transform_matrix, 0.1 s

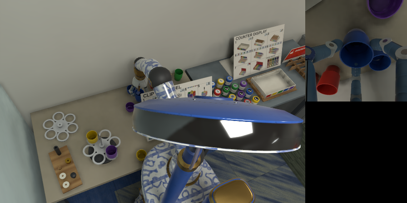R 611 0 81, 0 0 -100, 86 52 0, 50, tips 0 -33 146, 29 17 146, -29 16 146. Base. Camera -230 369 1298, 51 -28 -82, -39 -92 7
matrix: -0.516 0.857 0.000 0.611 0.857 0.516 -0.004 0.000 -0.003 -0.002 -1.000 0.081; gripper: 0.050; thumb: 0.000 -0.033 0.146; index: 0.029 0.017 0.146; middle: -0.029 0.016 0.146
base: 0.000 0.000 0.000

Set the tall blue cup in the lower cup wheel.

matrix: -0.515 0.857 -0.001 0.609 0.857 0.515 -0.004 0.008 -0.003 -0.003 -1.000 0.120; gripper: 0.034; thumb: 0.000 -0.024 0.143; index: 0.018 0.010 0.143; middle: -0.017 0.010 0.143
